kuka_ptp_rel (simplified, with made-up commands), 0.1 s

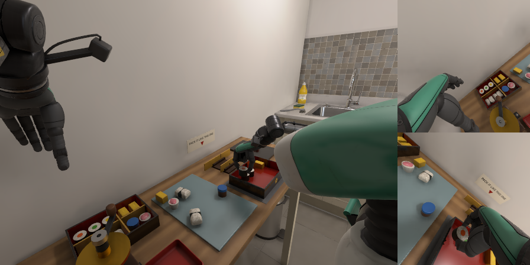R joints 116 76 -84 123 77 -75 43, 518 -252 82, -1 0 -100, 99 11 -1, 17, tips 15 24 124, 15 69 125, 7 43 69, -10 41 61, -22 40 55. L joints 144 54 -79 81 -91 102 -152, 541 301 348, 1 0 -100, -100 0 -1, 96, tips 15 12 123, 21 -106 124, 4 -106 125, -13 -107 122, -28 -104 102. Torso joints 138. Camera 130 309 488, 71 -61 -34, -66 -75 -5

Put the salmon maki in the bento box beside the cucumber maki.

R: PTP_REL {A1 -1.37, A2 0.39, A3 -0.62, A4 0.56, A5 -1.51, A6 1.37, A7 0.58}
R: GRIP(2.1)
